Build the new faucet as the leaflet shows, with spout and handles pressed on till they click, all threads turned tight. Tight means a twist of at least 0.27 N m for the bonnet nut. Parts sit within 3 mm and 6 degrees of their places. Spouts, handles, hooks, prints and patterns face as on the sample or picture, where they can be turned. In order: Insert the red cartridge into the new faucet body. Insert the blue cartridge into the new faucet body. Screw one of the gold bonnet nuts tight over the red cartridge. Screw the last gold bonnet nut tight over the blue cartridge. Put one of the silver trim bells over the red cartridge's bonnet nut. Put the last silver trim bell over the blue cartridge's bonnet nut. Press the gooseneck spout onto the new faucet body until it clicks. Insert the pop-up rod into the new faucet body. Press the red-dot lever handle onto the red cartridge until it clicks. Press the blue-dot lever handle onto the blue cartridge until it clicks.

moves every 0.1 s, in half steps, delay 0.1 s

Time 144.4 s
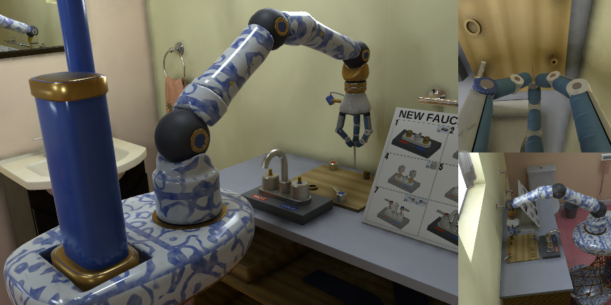C517 R582599572501600501599498511007t500486645i509505644m490505644e517504525

R392482442497534501500
R392486442499534502500
R391486441498532504500
R394488443496530503500
R403494447497526501500
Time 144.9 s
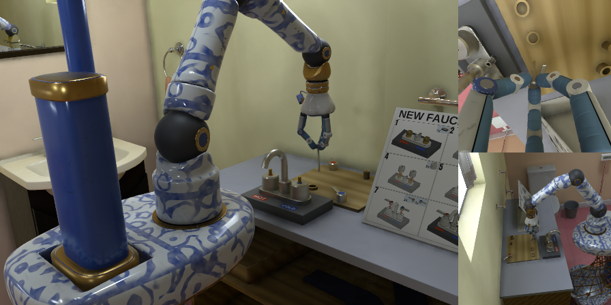C517 R552594557502600500598499481007t500486645i509505644m490505644e496486512

R424500460499516502500
R448504473499510502500
R476504486
hold
R500500500
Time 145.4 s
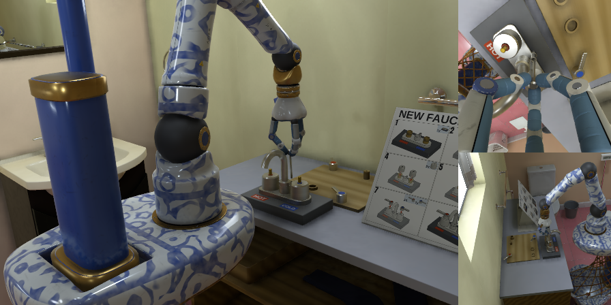C517 R537594549502600500595498470007t500486645i509505644m490505644e489481505

R502500501499500502500
hold
R500500500
hold
R502500501
